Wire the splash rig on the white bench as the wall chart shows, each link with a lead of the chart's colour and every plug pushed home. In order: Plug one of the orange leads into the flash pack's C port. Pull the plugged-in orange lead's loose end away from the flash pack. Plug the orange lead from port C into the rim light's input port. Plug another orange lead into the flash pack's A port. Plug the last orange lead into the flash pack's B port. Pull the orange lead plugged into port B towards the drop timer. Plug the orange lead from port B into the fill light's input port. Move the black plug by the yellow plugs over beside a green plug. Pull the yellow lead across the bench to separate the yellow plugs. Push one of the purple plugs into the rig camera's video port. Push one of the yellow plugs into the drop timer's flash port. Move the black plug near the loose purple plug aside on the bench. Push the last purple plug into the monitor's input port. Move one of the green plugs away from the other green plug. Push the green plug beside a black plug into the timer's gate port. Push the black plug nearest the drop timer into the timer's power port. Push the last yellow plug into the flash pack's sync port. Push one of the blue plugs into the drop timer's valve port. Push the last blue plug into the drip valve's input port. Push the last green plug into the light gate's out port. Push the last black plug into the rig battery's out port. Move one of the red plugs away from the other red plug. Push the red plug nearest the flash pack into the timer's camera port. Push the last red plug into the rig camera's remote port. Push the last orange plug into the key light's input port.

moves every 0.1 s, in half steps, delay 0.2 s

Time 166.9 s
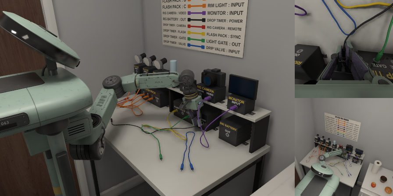C521 R560635518523597501441514579009e456586529

hold
hold
R498498500500500500513
hold
R500496500500498498500
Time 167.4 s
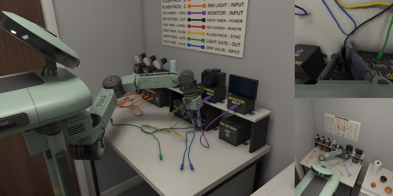C521 R560635518524597501441514579009e456587529

R500498500
hold
hold
hold
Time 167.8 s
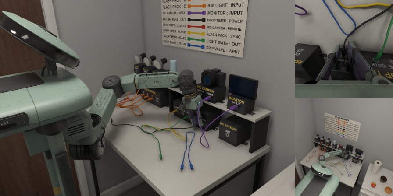C521 R560635518524597501440514579023e456586529

hold
hold
hold
R502500498
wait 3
R492488497
R481476494
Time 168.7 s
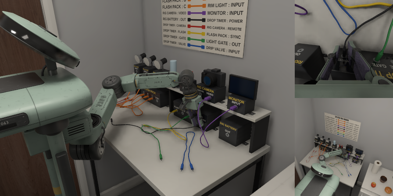C521 R560635518524597501440514579023e456586529

R457474487500490502500e469502505
R435482487500476502500e451504507
R419488507500452504500e432486501
R408490528497428506500e429496502
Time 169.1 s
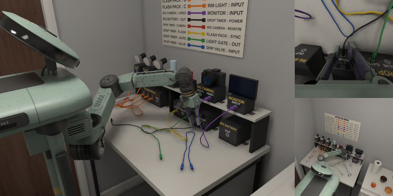C521 R555631517524597502438514577023e452586529

R405492538495414506500e434498499
R404496546495408506500e433480489
R406494546495408508500e441492492
R408494546493408505500e446504494
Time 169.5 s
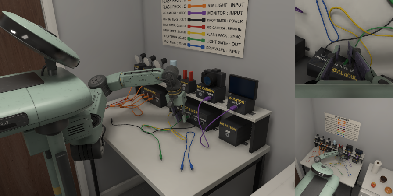C521 R536629521519598511409513539023e437585529

R408500548493408505500e443494488
R408504546493410505500e440482479
R411514545494410503500e440484477
R415528543494410501500e442492480
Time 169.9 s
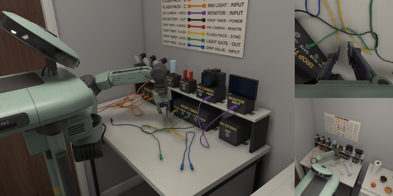C521 R515628531506599515405510470023e423583527

R436542531494418501500e457498485
R462548520494430499500
R481542510494454501500
R494530501496480502500
